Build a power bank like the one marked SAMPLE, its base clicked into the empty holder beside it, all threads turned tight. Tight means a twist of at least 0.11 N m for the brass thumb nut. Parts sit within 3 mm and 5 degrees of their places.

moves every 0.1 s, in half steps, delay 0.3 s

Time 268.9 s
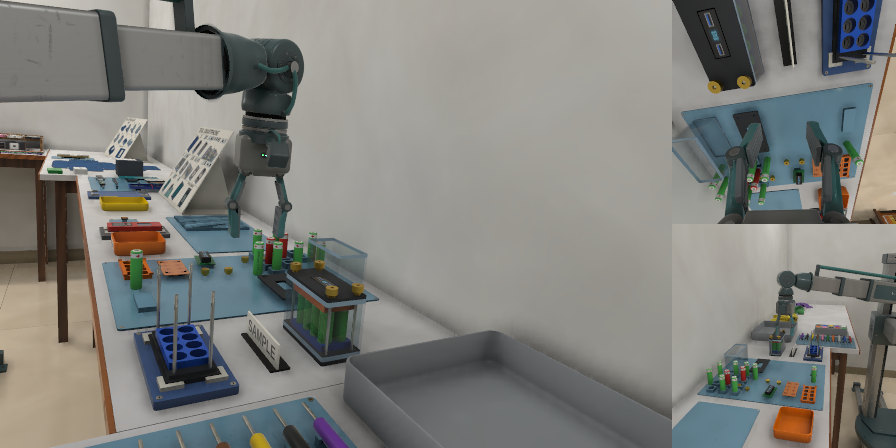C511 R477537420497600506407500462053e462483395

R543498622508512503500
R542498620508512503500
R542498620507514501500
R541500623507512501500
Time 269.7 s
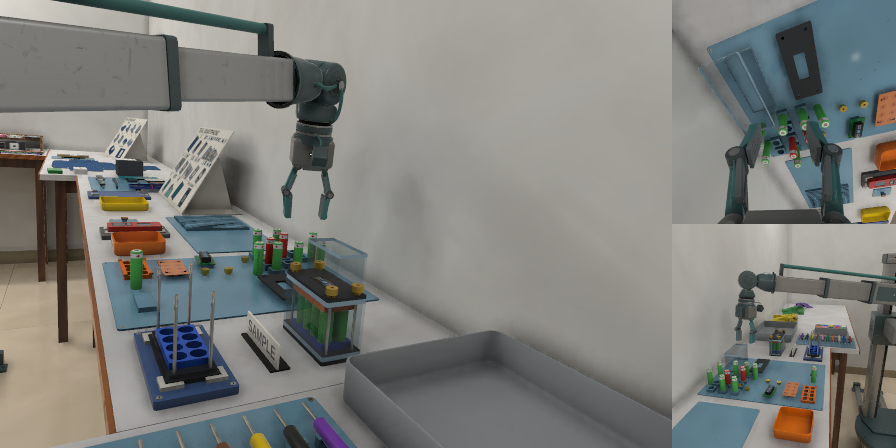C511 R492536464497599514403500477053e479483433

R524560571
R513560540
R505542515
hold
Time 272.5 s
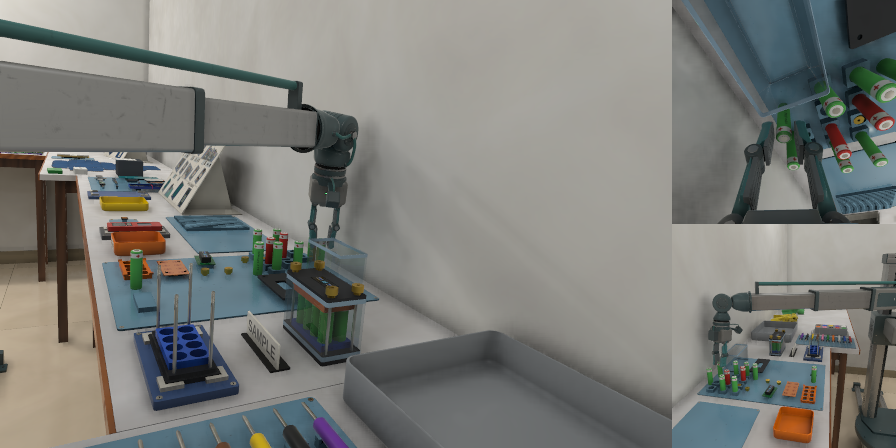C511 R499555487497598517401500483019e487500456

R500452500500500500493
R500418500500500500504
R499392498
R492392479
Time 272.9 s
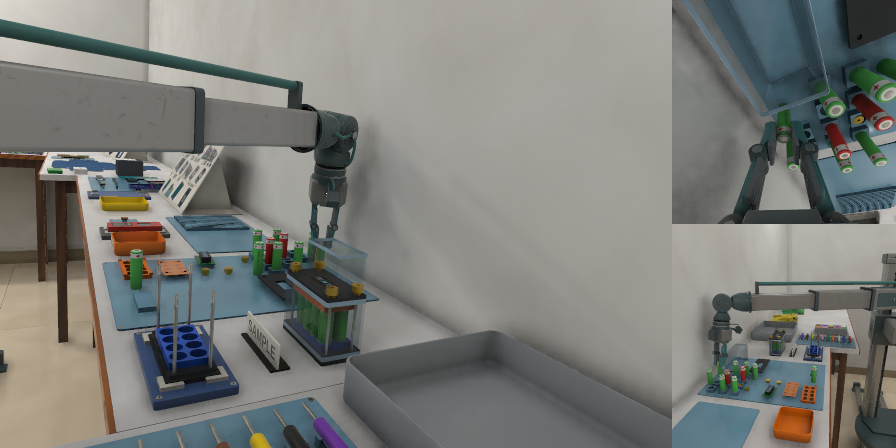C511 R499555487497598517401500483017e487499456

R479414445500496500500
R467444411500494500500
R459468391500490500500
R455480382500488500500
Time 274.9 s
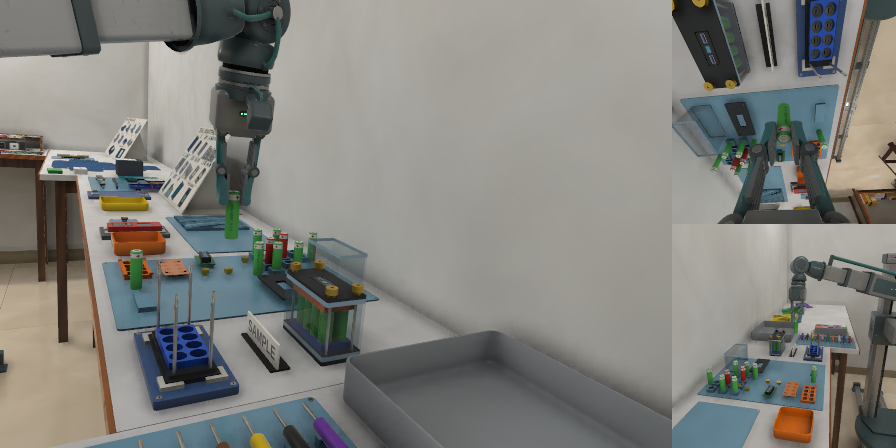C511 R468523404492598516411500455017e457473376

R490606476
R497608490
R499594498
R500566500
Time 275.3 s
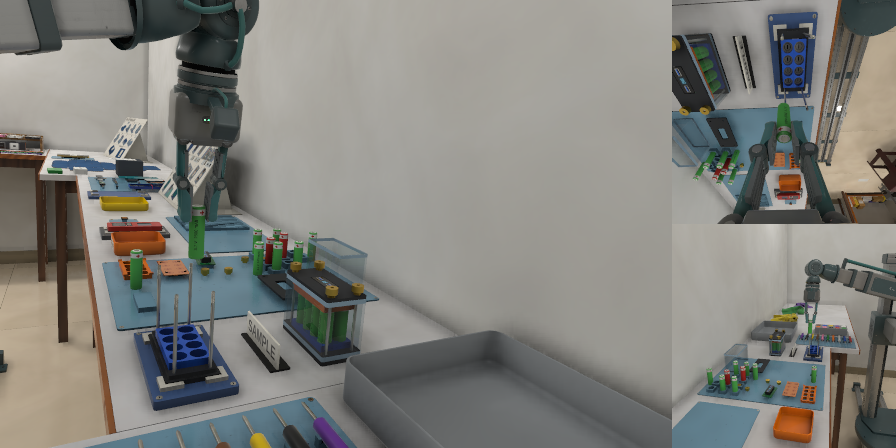C511 R462528388491598516413500451017e450478361

R500534500
hold
hold
hold
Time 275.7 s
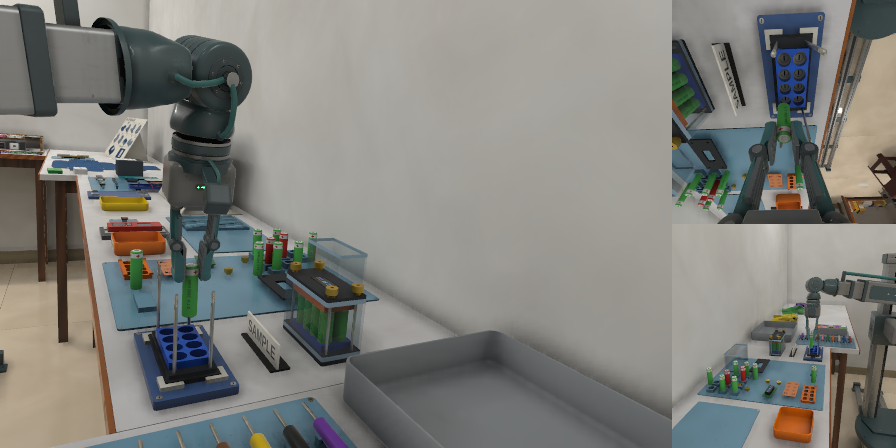C511 R462546387491598515413500451017e450493360

R500502500
R499504498
R496506497
R494506496
R495510498
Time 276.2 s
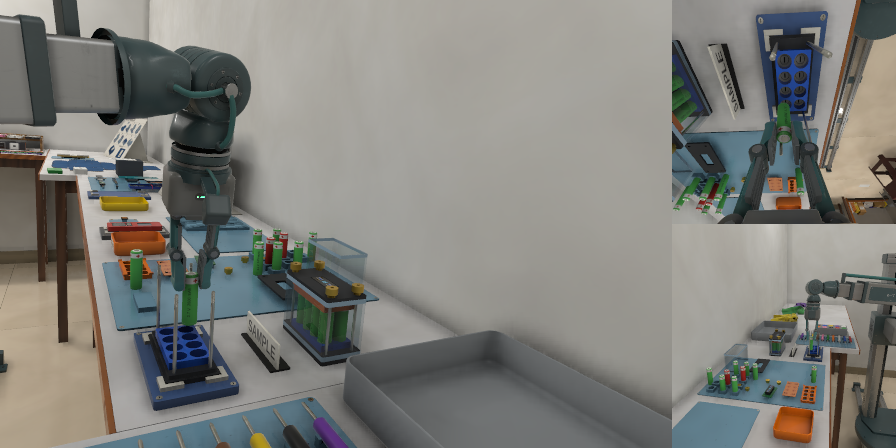C511 R462547387491598515413500451017e450493360

R497514499
R500520500
R500522500
R500516500
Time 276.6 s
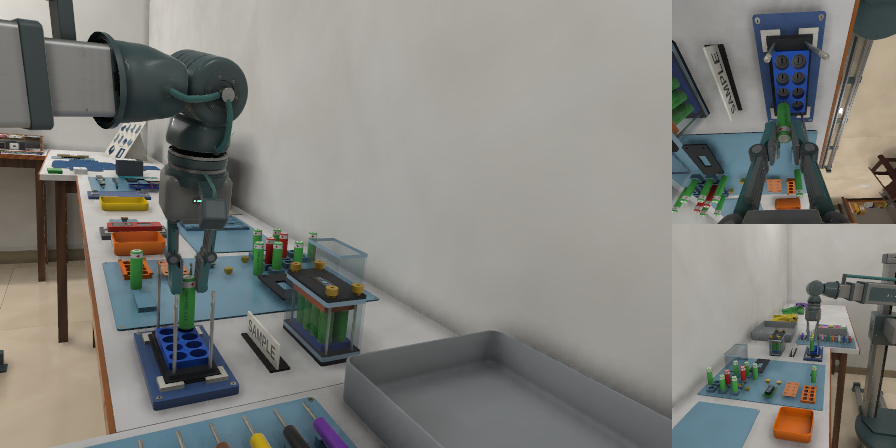C511 R461548386491598515413500451017e449494359

hold
R500502500
hold
hold
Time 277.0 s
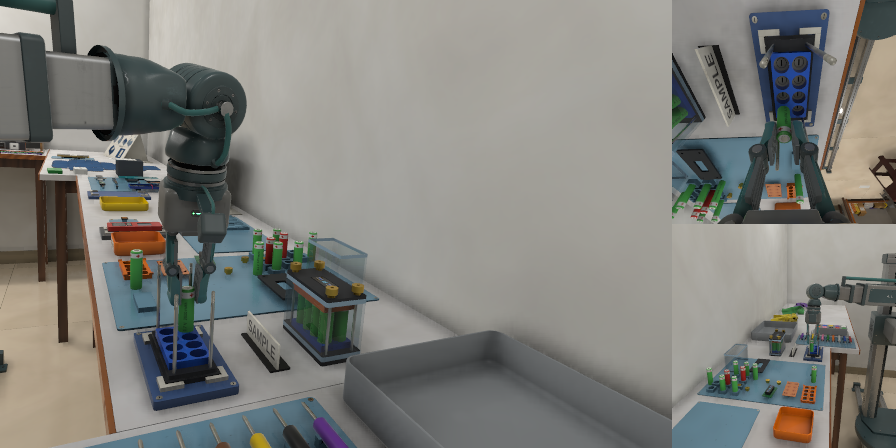C511 R461551386491598515413500451017e449497359

R500502500500500500515
hold
hold
R500500500
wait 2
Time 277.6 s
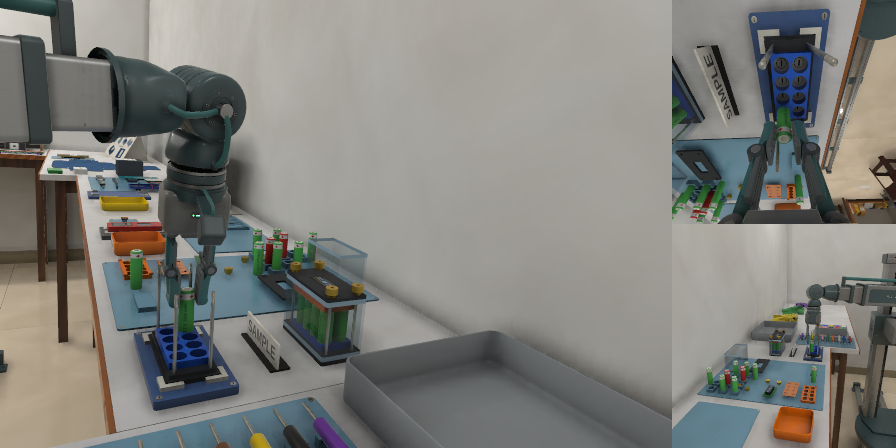C511 R461552386491598515413500451024e449497359

R500484500
R500456500
R497422504
R495398507
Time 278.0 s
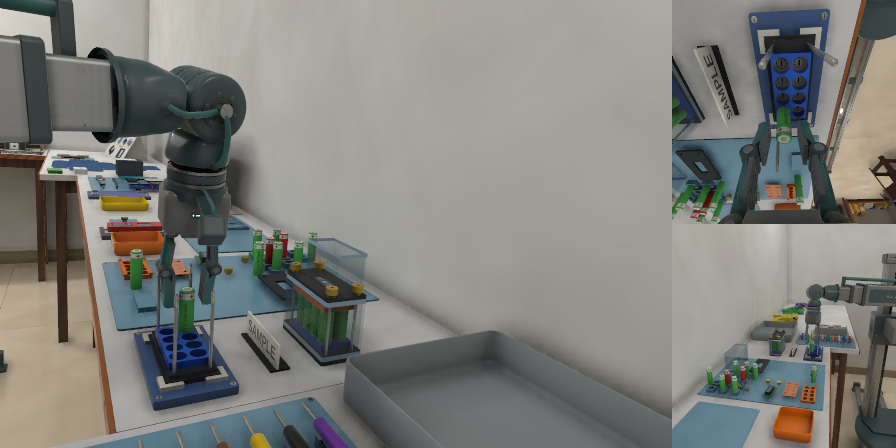C511 R461552386491598515413500451032e449497359

R480406528497500499500
R458442555496500497500
R440484581494500496500
R428514594491500496500
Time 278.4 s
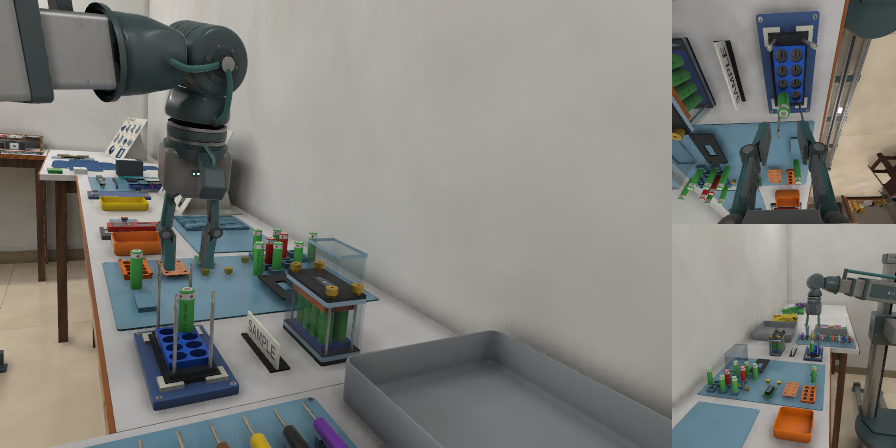C511 R460538387492599515413500451032e448488360

R427530597491500496500
R426536597491500496500
R427538597491500496500
R427538597491500496500
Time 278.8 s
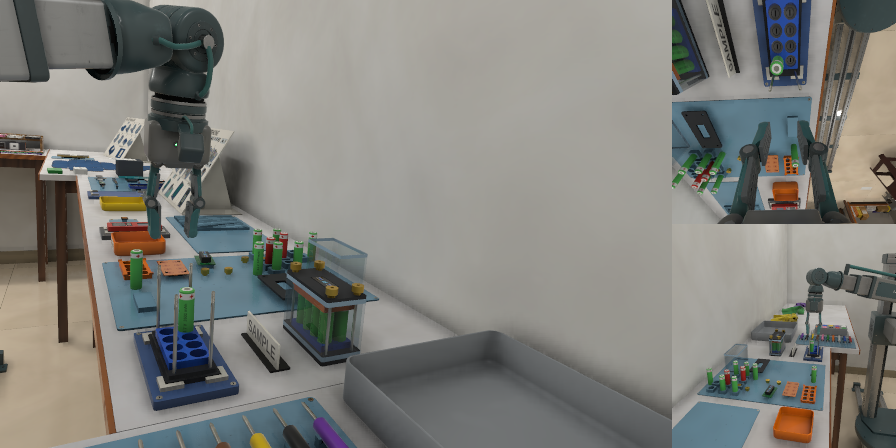C511 R450535401494599511413500451032e441482372

R429538596491500496500
R428538594491500496500
R436534586494500496500
R446528571496500497500
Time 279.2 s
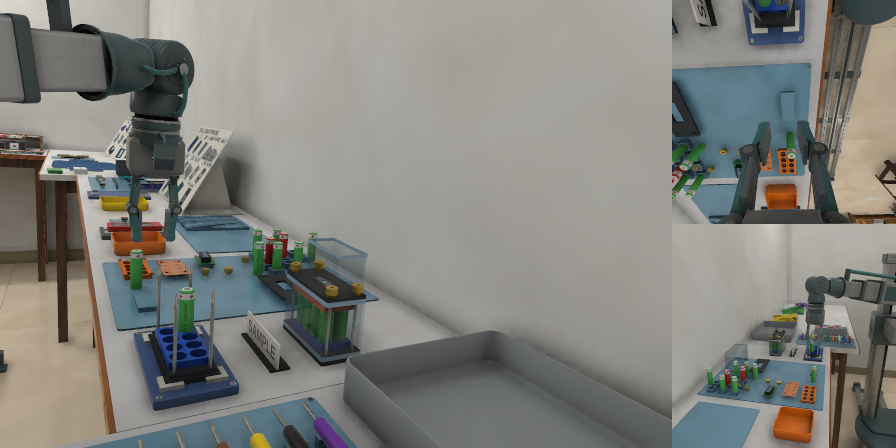C511 R437542418497600505413500451032e429487390

R463520547497500499500
R481510525
hold
R498500501500500500500
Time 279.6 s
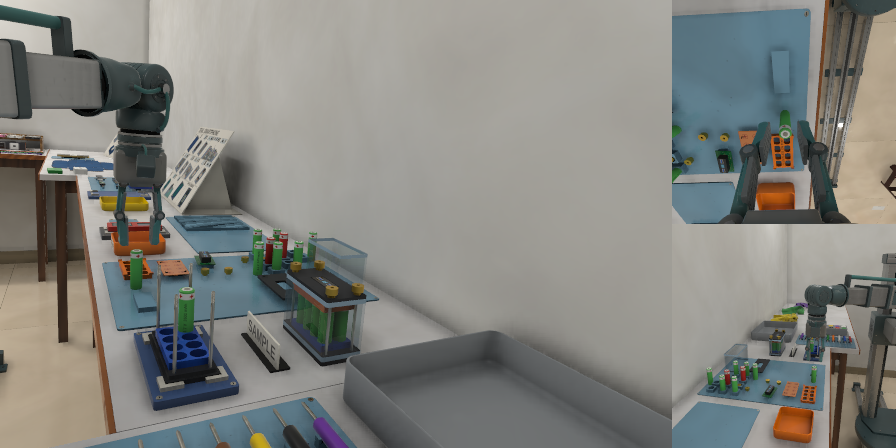C511 R426548432500600500413500451032e419492407

hold
R500500500
R502502499
R503506501
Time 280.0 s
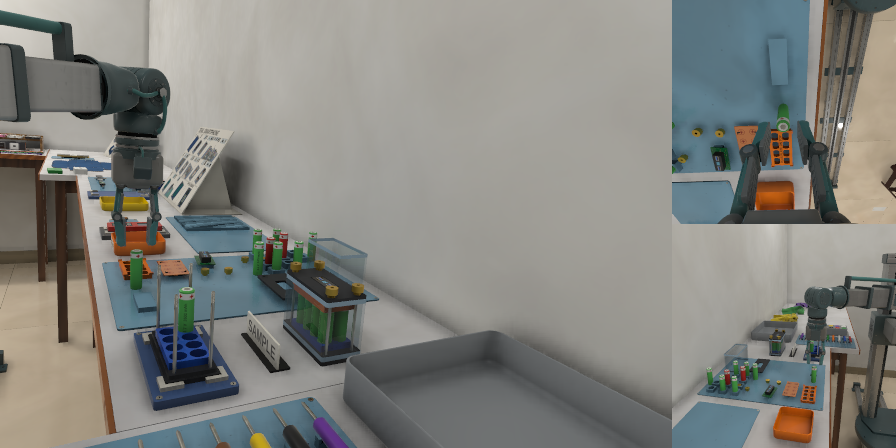C511 R425548434500600500413500451032e417493411

R501510502
R498512505
R498516505
R498524505
R499528503
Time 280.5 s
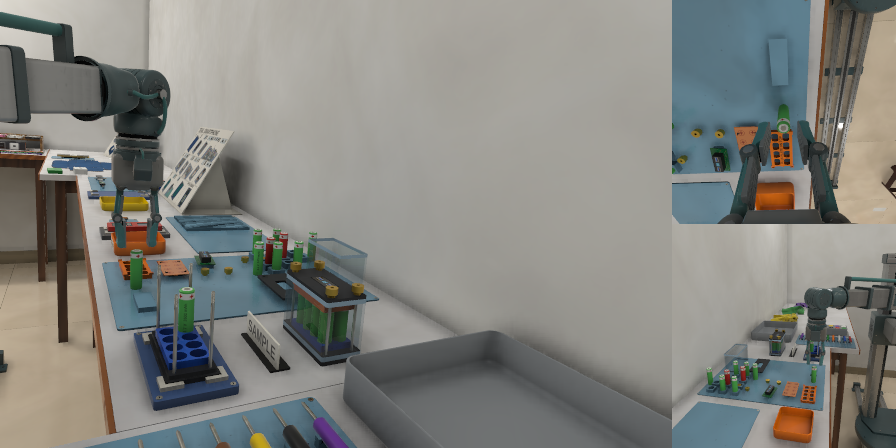C511 R425549434500600500413500451032e417494411

R500524500
R500516500
hold
hold
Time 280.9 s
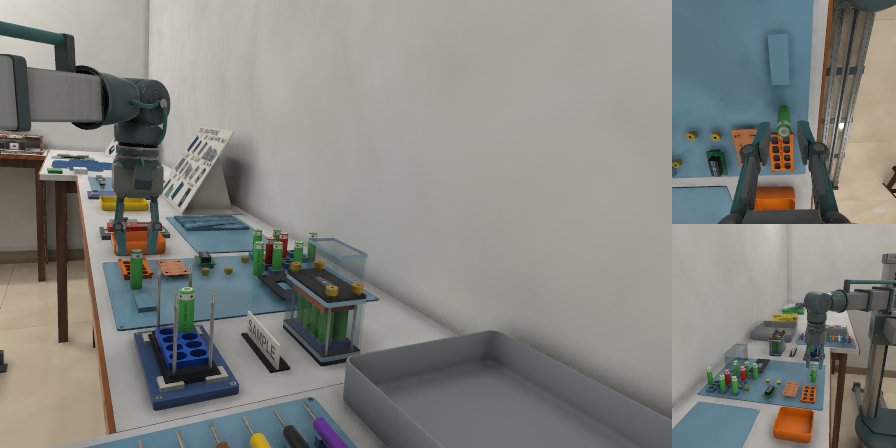C511 R425553435500600500413500451032e417497412

hold
hold
R500500500500500500480
hold
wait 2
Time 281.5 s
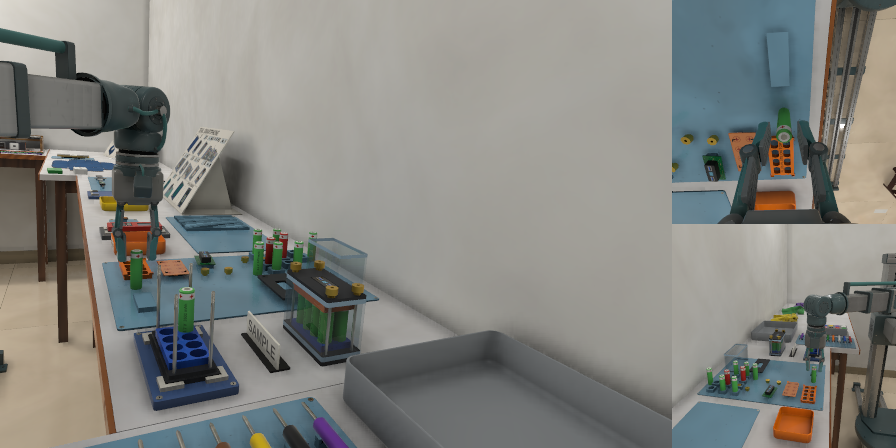C511 R425555435500600500413500451032e417499411

hold
hold
hold
R500500500500500500493
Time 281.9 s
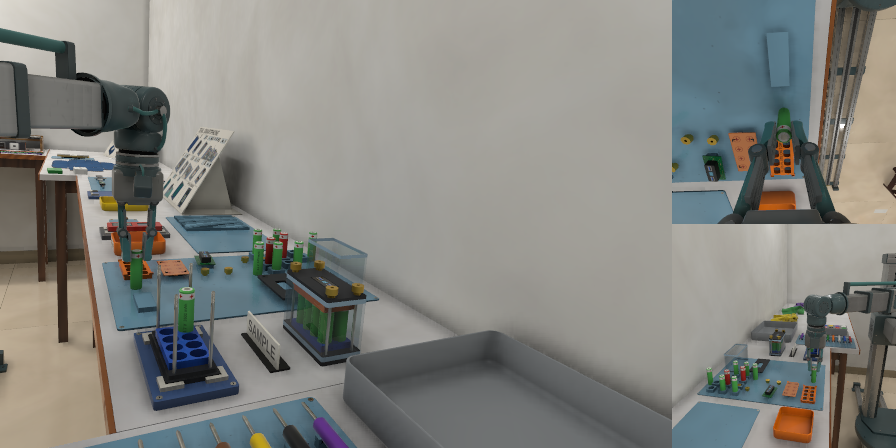C511 R425555435500600500413500451017e417499412

R506488490500500500504
R515464477
R533442454
R548432431
R562430413
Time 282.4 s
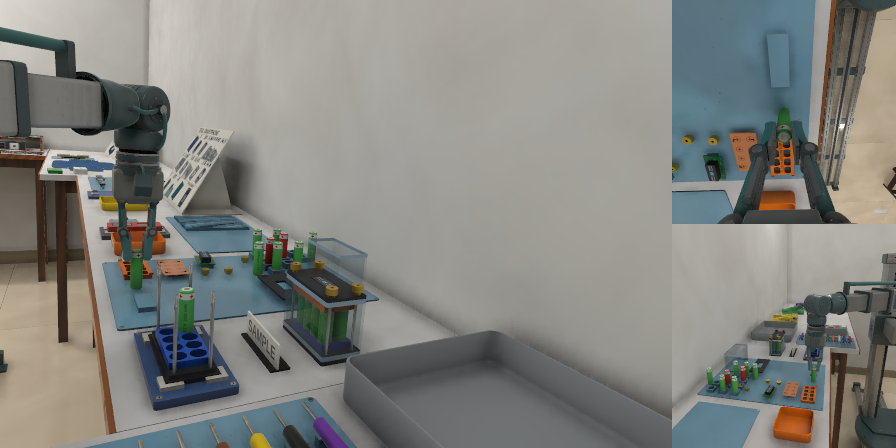C511 R425554434500600500413500451017e417498411

R567430406
R569432405
R568434403
R570434403
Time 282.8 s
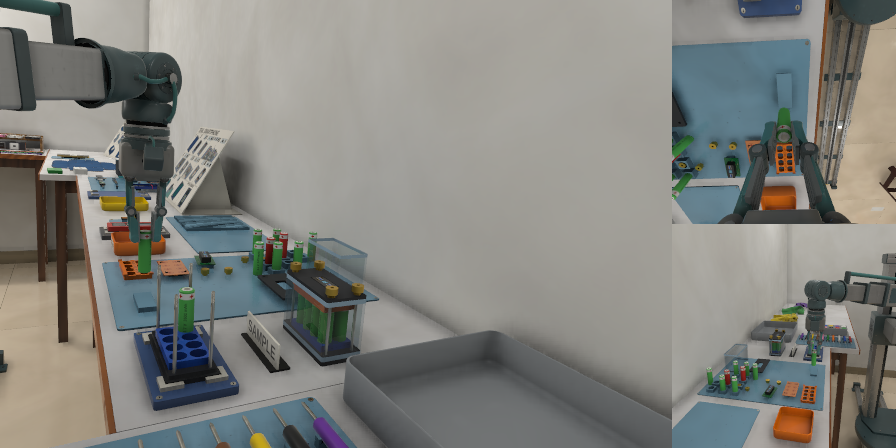C511 R434542422500600500413500451017e423489401

R570432403
R570436403
R572442402
R569474405
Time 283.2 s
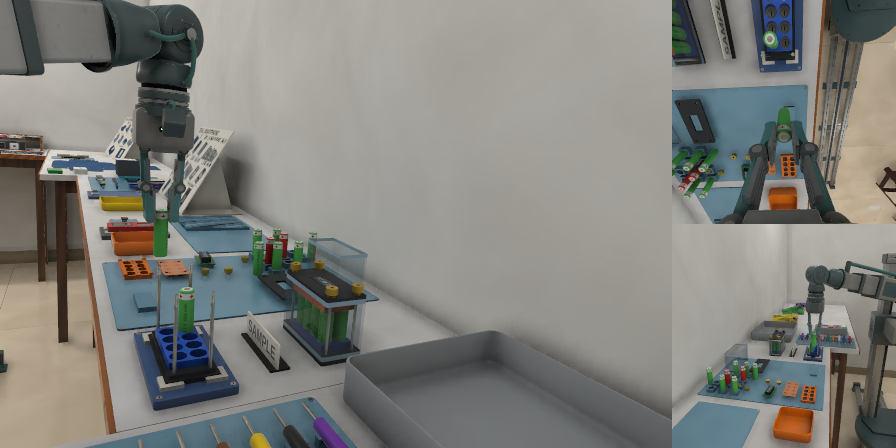C511 R446530405500600500413500451017e433479386

R562524413
R546574435
R529608459
R515612481
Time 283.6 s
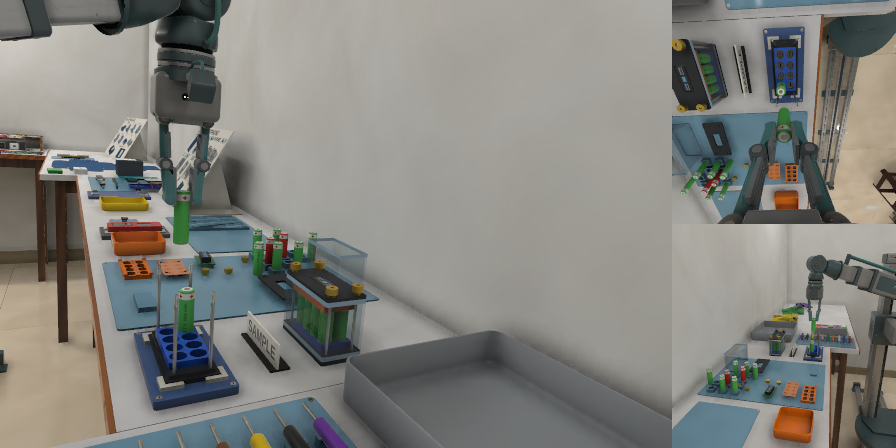C511 R459522388500600500413500451017e443472371

R505600493
R501570497
R500536500
hold
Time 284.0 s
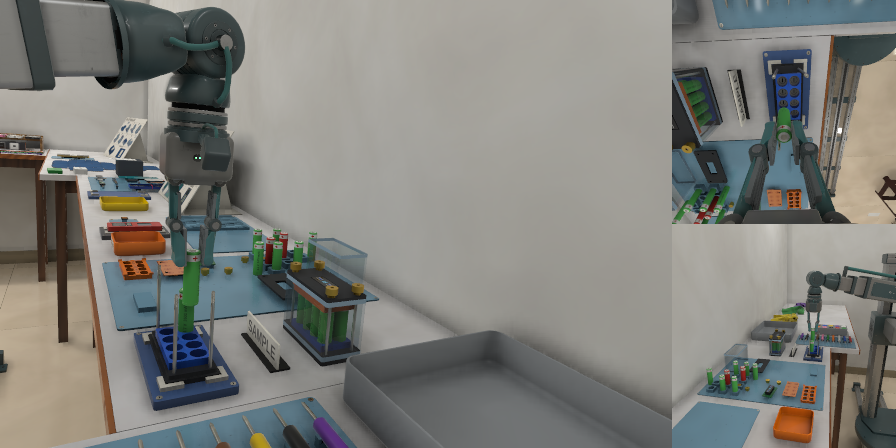C511 R464540381500600500413499451017e447485363

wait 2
R497504504
R496508506
R496514506
R500518504
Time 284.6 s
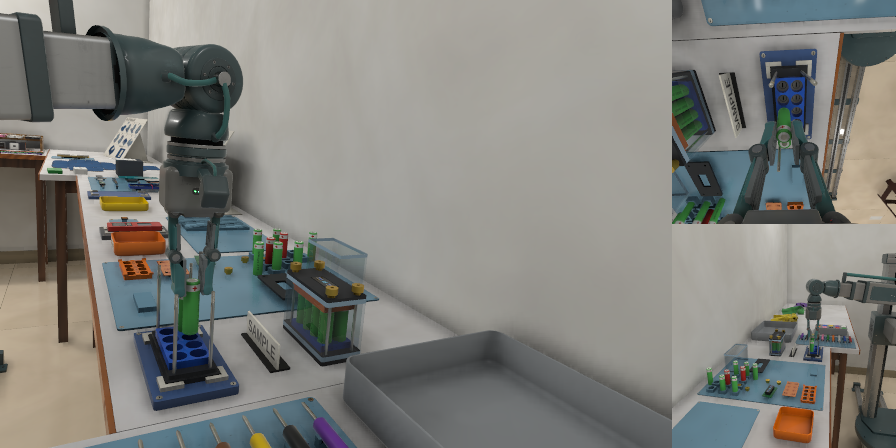C511 R464546381500600500413500451017e447492362

R501522502
R500522500
hold
R500508500
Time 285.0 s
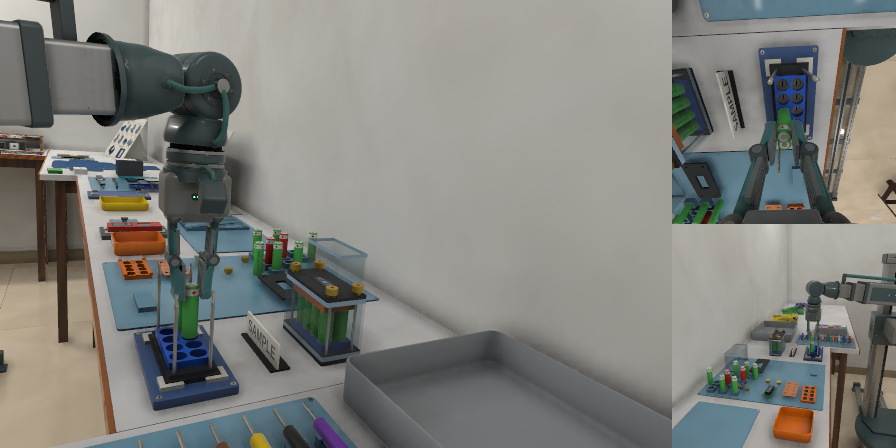C511 R463549382500600500413500451017e447494363

R500502500
hold
hold
R500502500500500500515
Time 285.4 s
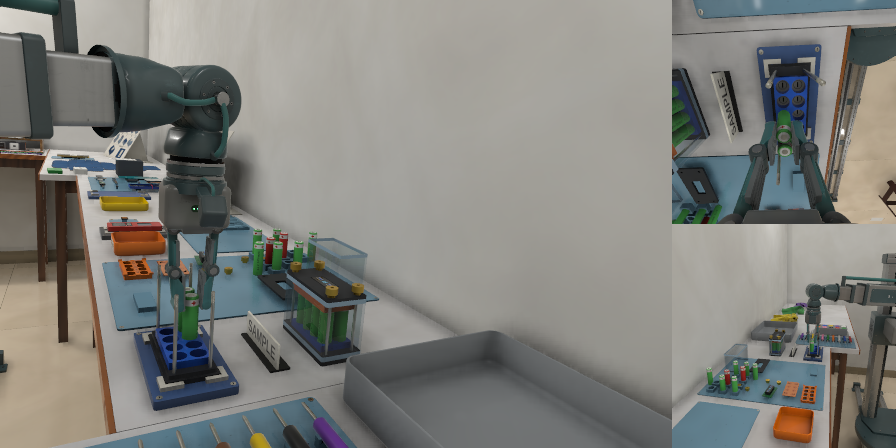C511 R463551382500600500413500451017e447496363

hold
hold
hold
hold
hold
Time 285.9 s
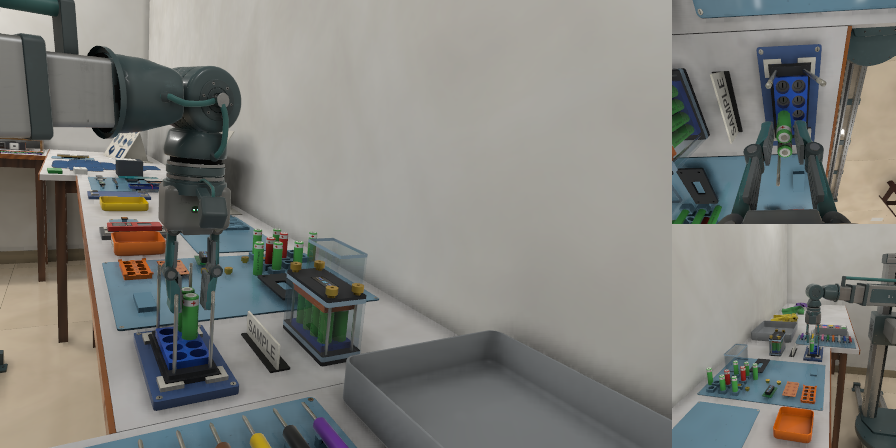C511 R463552382500600500413500451031e447496363

R500484500
R500456500
R504430513
R508416534
R516430564
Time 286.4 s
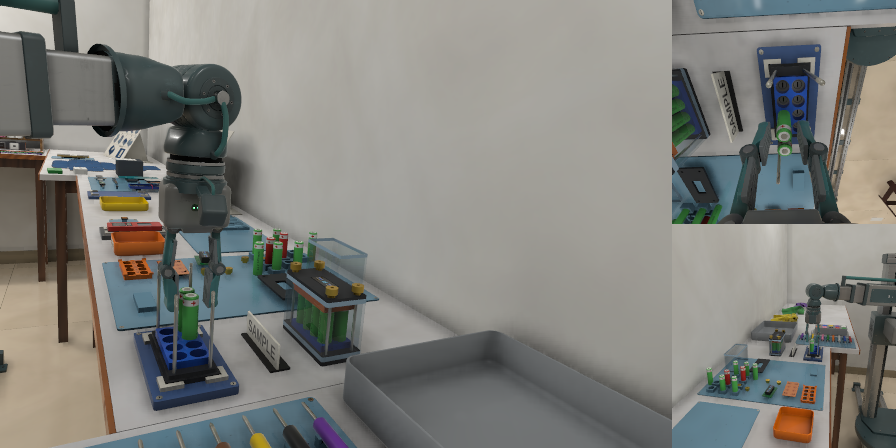C511 R463550382500600500413500451032e447496363

R524460593
R530490610
R533506620
R533512620
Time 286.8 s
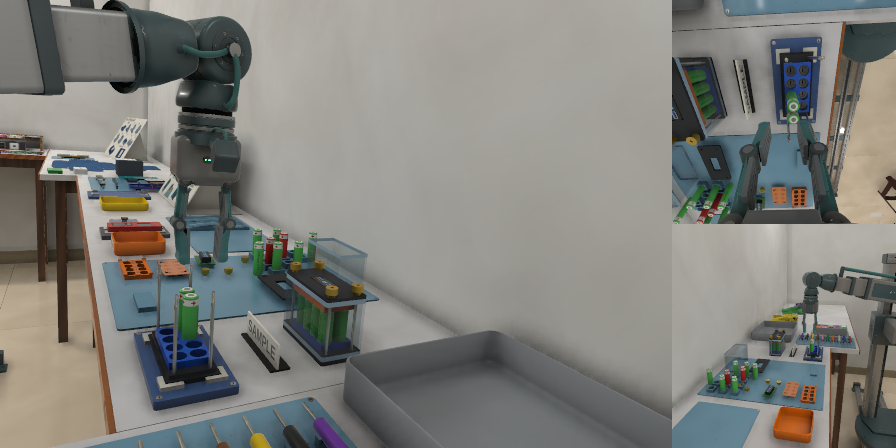C511 R465537389500600500413500451032e449485368

R531512621
R531512621
R531512621
R533512620
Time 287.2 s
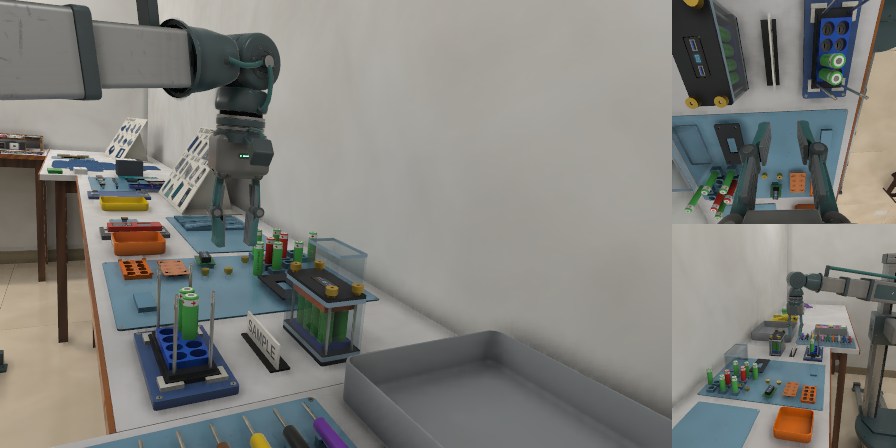C511 R471538410500600499413500451032e455484387

R533512620
R532512618
R532512618
R531512621
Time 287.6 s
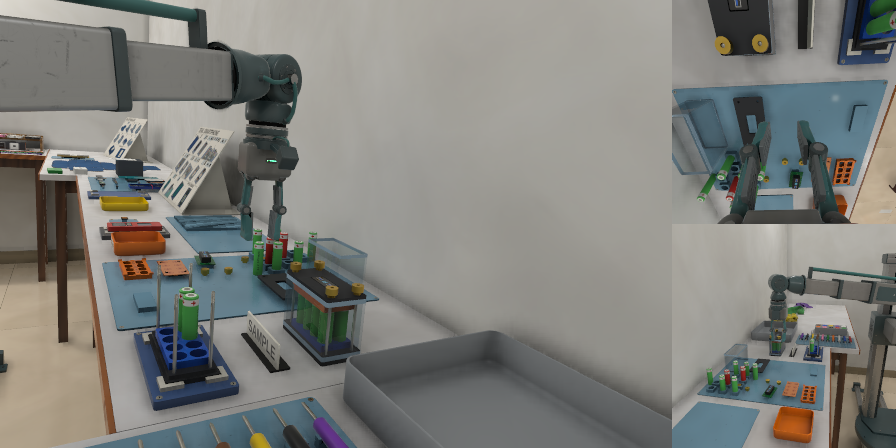C511 R476540431500600499413500451032e462486408

R531512621
R532512618
R531514616
R528520600
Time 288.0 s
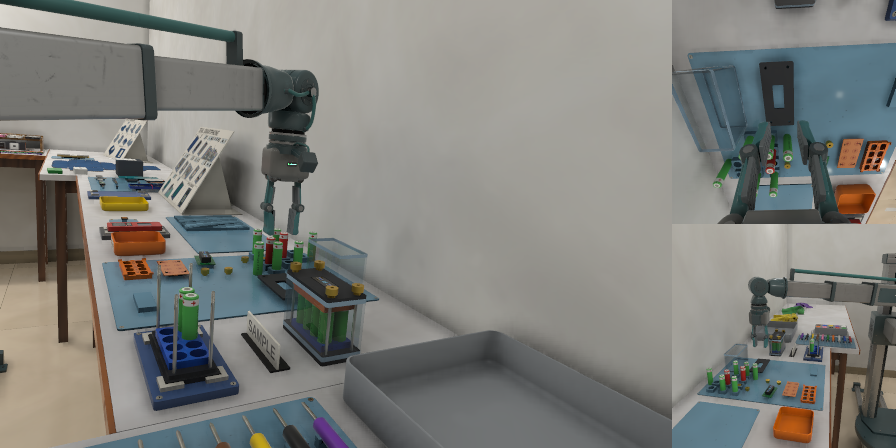C511 R482542452500600499413500451032e468487429

R520528577
R512528546
R506520521
hold
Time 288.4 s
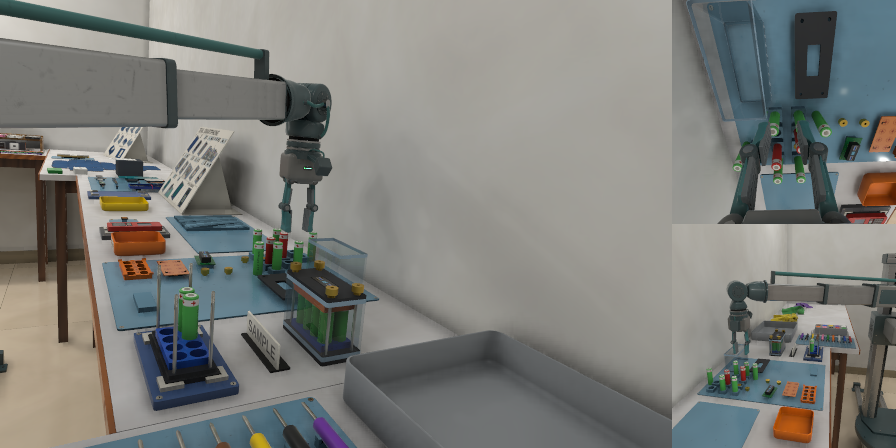C511 R487545472500600499413500451032e474489449

hold
hold
hold
hold
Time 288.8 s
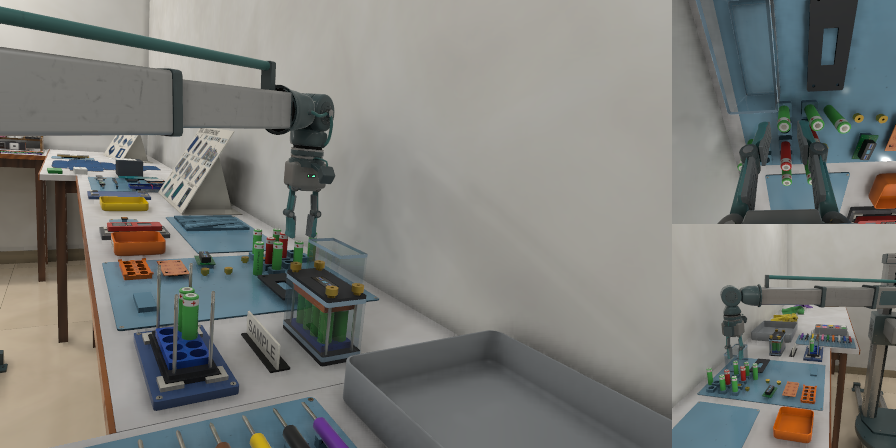C511 R489548476500600500413500451032e476493454

R498504501
R498508501
R497512504
R498512505
R498520505
R499526503
R500526500
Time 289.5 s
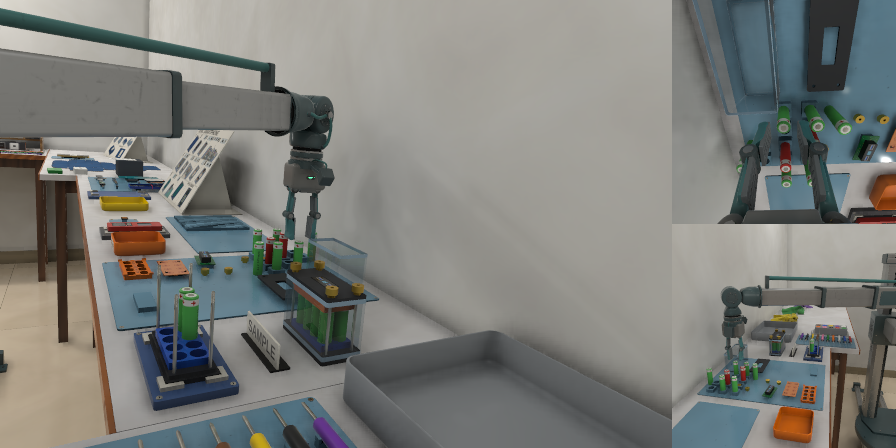C511 R488550476500600500413500451032e476494455

R500522500
hold
hold
hold
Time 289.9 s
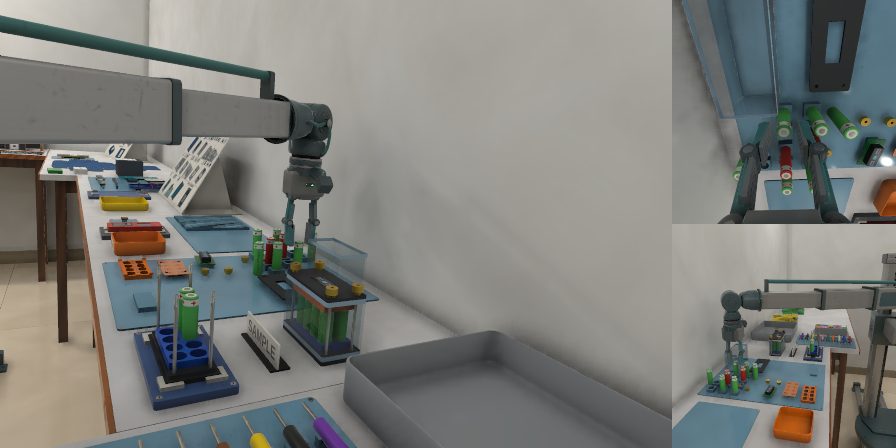C511 R488553477500600500413500451032e476497455

hold
R500500500500500500480
hold
hold
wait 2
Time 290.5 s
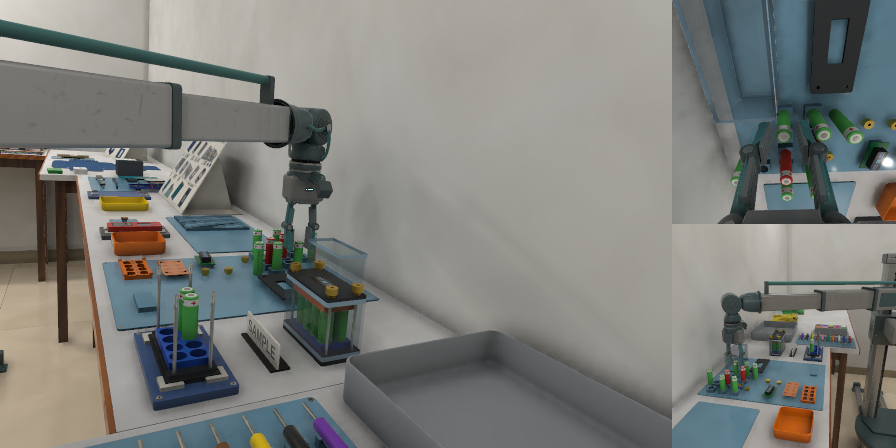C511 R488555477500600500413500451032e476499455

hold
hold
R500500500500500500493
R500484500
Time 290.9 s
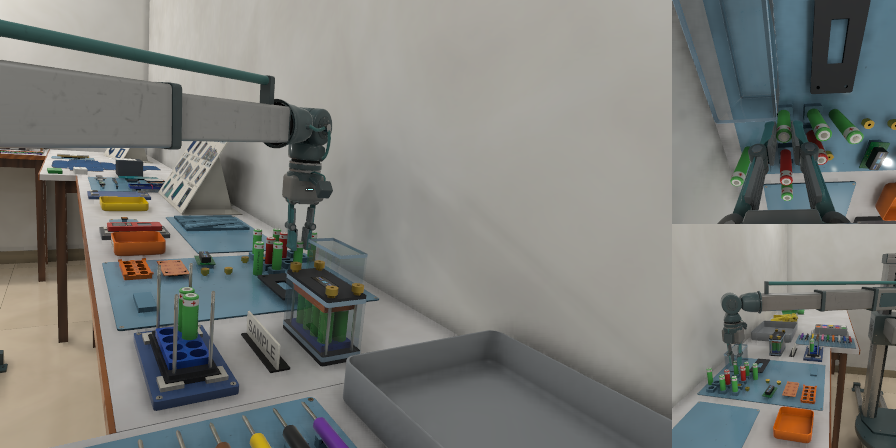C511 R488555477500600500413500451017e476499455

R500454500
R495432480500500500504
R488430445
R481444409
R477460386
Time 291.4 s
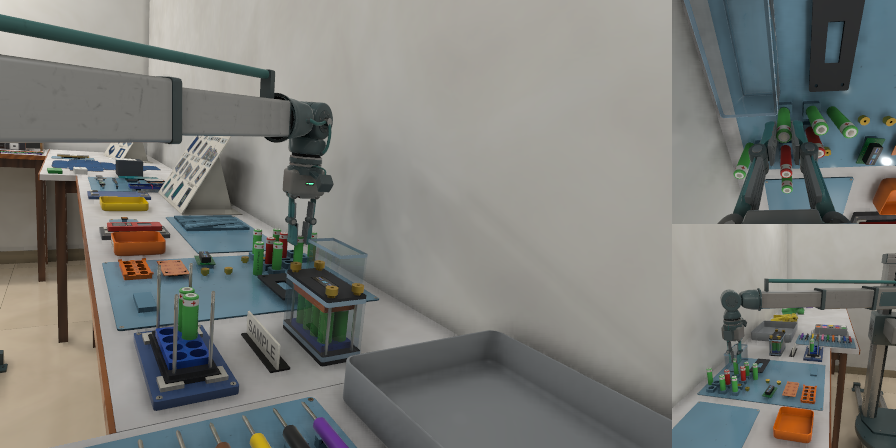C511 R488551477500600500413500451017e476496455

R474472377
R472478373
R472480371
R472478371
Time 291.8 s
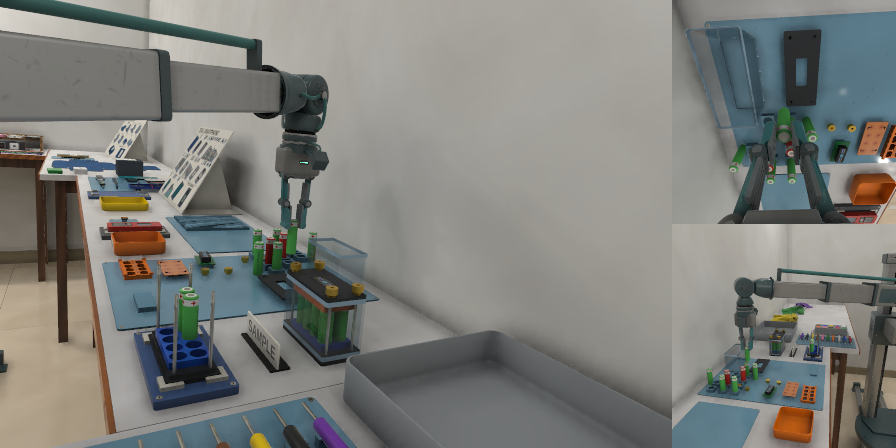C511 R485541461500600500413500451017e473487442

R474478372
R472478373
R474478372
R474478372
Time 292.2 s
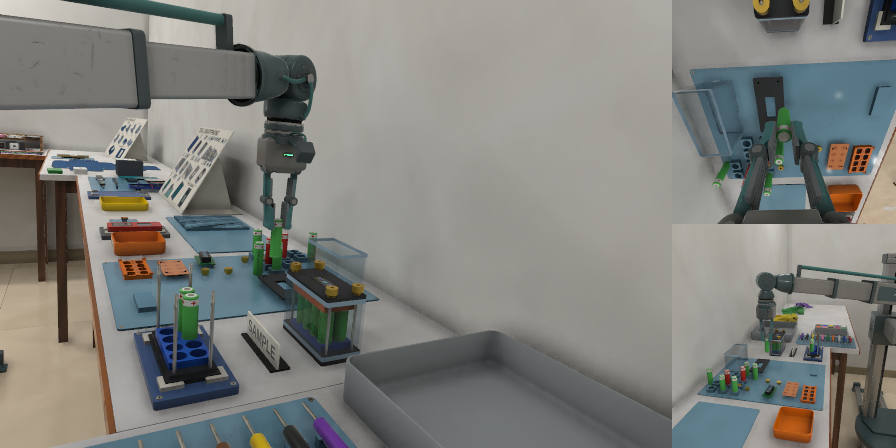C511 R480537438500600500413500451017e467484420

R472478373
R472480373
R472478373
R474478372
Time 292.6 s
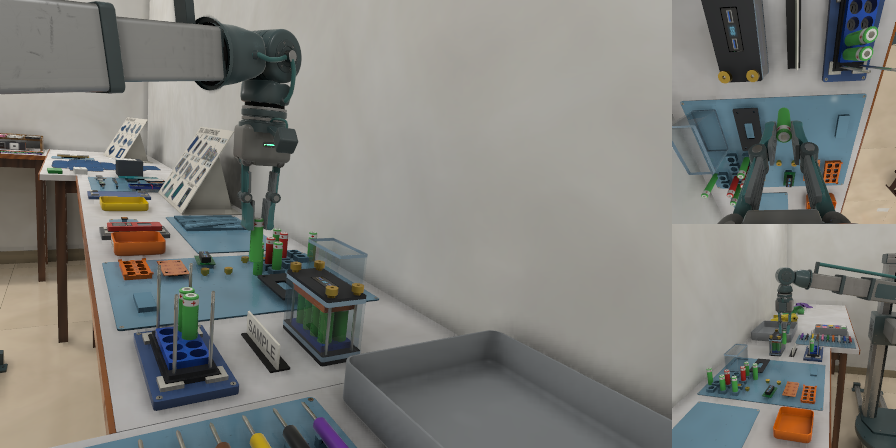C511 R475533416500600500413500451017e461481398

R472482373
R474492377
R478522402
R487568442
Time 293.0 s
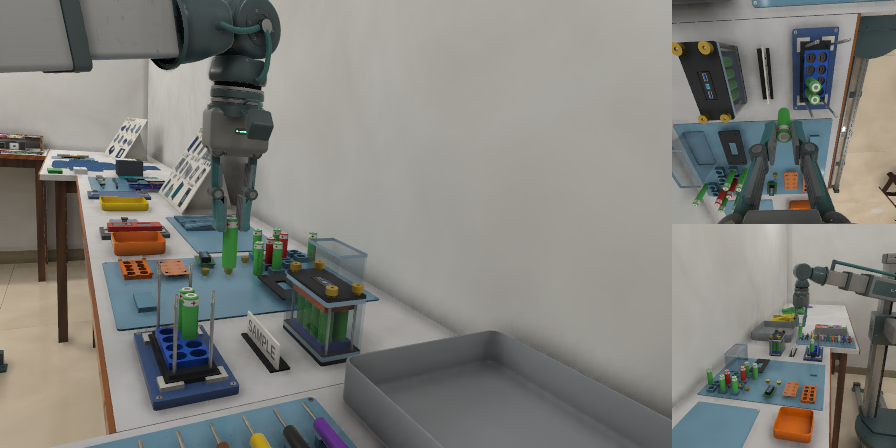C511 R470529390500600500413500451017e454477371

R496594478
R500594496
R500566500
R500534500
